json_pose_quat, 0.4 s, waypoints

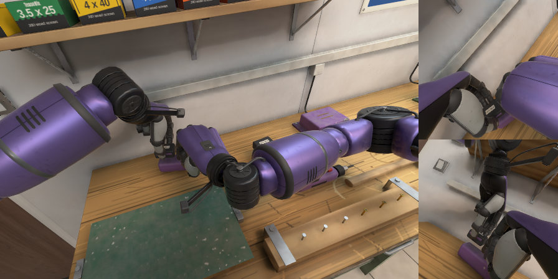R 786 168 84, 61 28 -74, 77 4 64, 0, tips 37 77 140, 31 80 217, 11 76 130, -18 70 116, -39 67 105. L 831 222 112, 3 8 -100, -96 29 0, 46, tips 27 -45 218, 42 -117 219, 11 -117 219, -18 -75 98, -39 -73 89. Camera 238 178 585, 75 -18 -63, -30 -95 -10
{"right": {"position": [0.786, 0.168, 0.084], "rotation": [0.148, 0.611, 0.706, 0.325], "gripper": 0.000, "thumb": [0.037, 0.077, 0.140], "index": [0.031, 0.080, 0.217], "middle": [0.011, 0.076, 0.130], "ring": [-0.018, 0.070, 0.116], "little": [-0.039, 0.067, 0.105]}, "left": {"position": [0.831, 0.222, 0.112], "rotation": [0.035, -0.594, 0.804, 0.026], "gripper": 0.046, "thumb": [0.027, -0.045, 0.218], "index": [0.042, -0.117, 0.219], "middle": [0.011, -0.117, 0.219], "ring": [-0.018, -0.075, 0.098], "little": [-0.039, -0.073, 0.089]}}

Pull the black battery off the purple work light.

{"right": {"position": [0.755, 0.107, 0.117], "rotation": [0.125, 0.593, 0.735, 0.305], "index": [0.030, 0.084, 0.218], "middle": [0.010, 0.076, 0.130], "ring": [-0.018, 0.070, 0.115], "little": [-0.039, 0.067, 0.104]}, "left": {"position": [0.828, 0.234, 0.125], "rotation": [0.041, -0.597, 0.801, 0.029], "gripper": 0.031, "thumb": [0.029, -0.078, 0.208], "index": [0.040, -0.100, 0.215], "middle": [0.010, -0.101, 0.213], "little": [-0.038, -0.072, 0.090]}}
